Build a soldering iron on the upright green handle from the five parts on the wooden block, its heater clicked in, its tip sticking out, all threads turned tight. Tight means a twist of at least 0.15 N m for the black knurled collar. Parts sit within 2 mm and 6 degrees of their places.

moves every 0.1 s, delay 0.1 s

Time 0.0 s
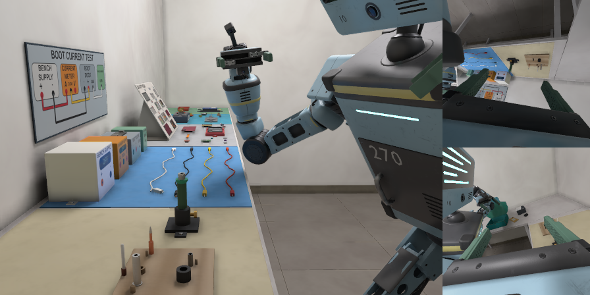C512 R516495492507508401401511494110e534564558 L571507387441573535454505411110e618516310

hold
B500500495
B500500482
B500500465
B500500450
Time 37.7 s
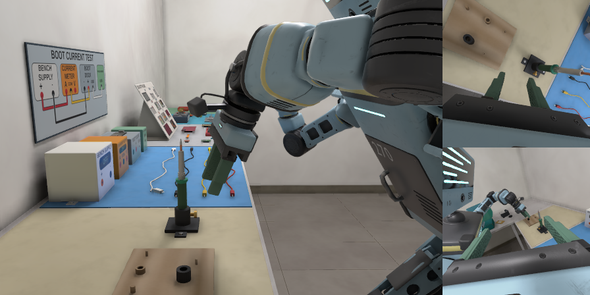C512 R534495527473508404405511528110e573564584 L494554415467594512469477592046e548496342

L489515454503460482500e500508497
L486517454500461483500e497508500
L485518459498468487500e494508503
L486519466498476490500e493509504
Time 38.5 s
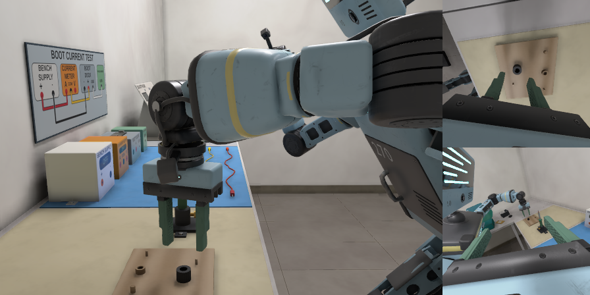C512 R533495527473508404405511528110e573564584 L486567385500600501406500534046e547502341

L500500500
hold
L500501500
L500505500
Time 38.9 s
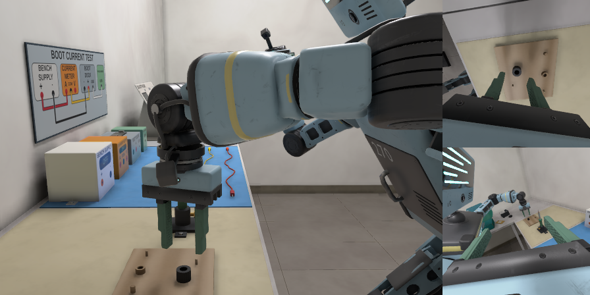C512 R534495527473508404405511528110e573564584 L485568384500600500406500534046e547502341

L500511500
L500519501
L500524501
L500520501
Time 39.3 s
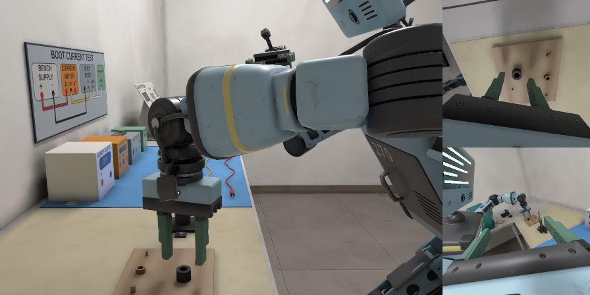C512 R534495527473508404405511528110e573564584 L485574385500600500406500534046e547505341

L500514501
L500507501
L500502500
hold
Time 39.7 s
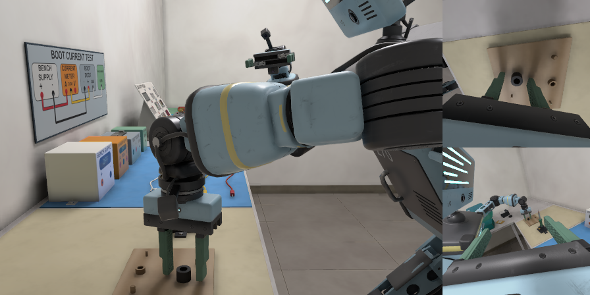C512 R534495527473508404405511528110e573564584 L485579385500600500406500534046e546508341

L500499500500500500460
L500500500500500500460
L500500500500500500460
L500500500500500500469
hold
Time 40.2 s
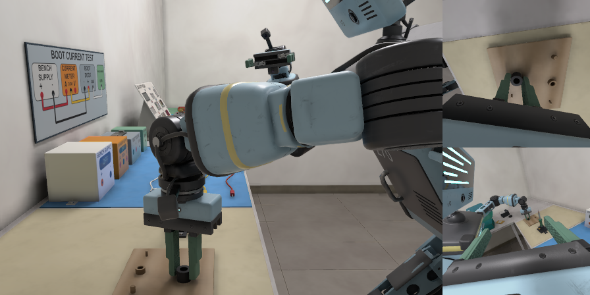C512 R534495527473508404405511528110e573564584 L485579385500600500406500534022e546508341

hold
L500499500
L500494500
L500488500
L499481503
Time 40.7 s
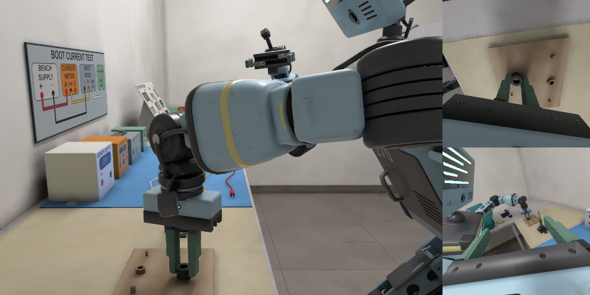C512 R533495527473508404405511528110e573564584 L485577385500600500406500534021e546507341

L499476508500499500500e499486505
L498469519500496500500
L497465529500494500500
L496465534500491500500
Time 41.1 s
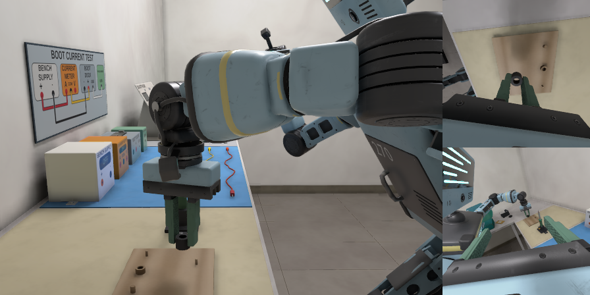C512 R534495527473508404405511528110e573564584 L485566391500600500405500530021e545502343

L496466537500488500500
L496467538500487500500e488481528
L496468539500487500500e489479531
L496470540500486500500
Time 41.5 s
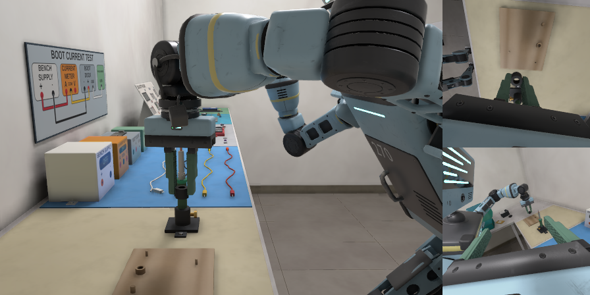C512 R533495527473508404405511528110e573564584 L483550407500600500401500513021e540494354

L495471542500486501500
L495472542500487501500
L495474542500488500500
L496478541500490500500e494488539
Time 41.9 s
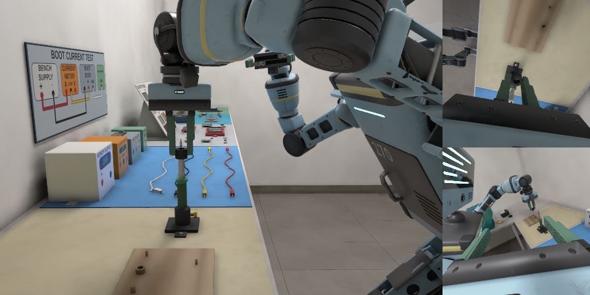C512 R534495527473508404405511528110e573564584 L481538425500600500400500492021e536487369

L497483537500493500500e496490536
L497490527
L498497516500499501500
L499500507
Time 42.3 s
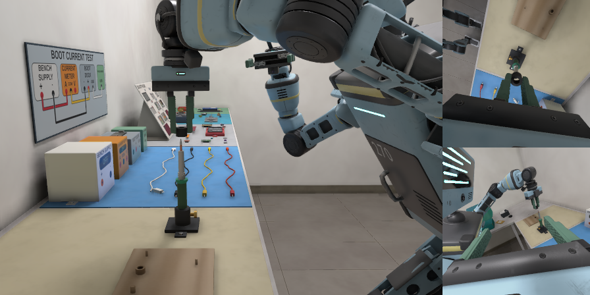C512 R534495527473508404405511528110e573564584 L480531439500600500401500483021e533484384

hold
hold
hold
L499505501501500499500
L498509502
